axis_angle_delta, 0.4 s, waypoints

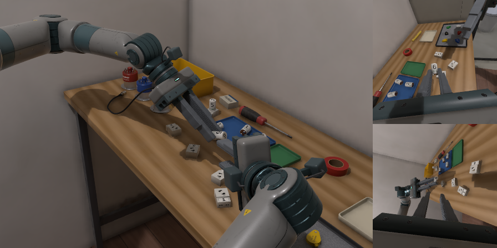R 610 250 963, -30 90 -32, 15 -29 -95, 33. L 583 414 914, 67 -34 -66, -50 -86 -8, 20. Camera 584 -402 1392, -7 87 -49, 100 8 1

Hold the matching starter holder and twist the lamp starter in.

right position: -0.2 1.9 -1.1; rotation: -0.04 -0.73 0.69 13.0
left position: -0.9 -5.7 0.8; rotation: 0.02 -0.36 -0.93 20.2; gripper: 0.0
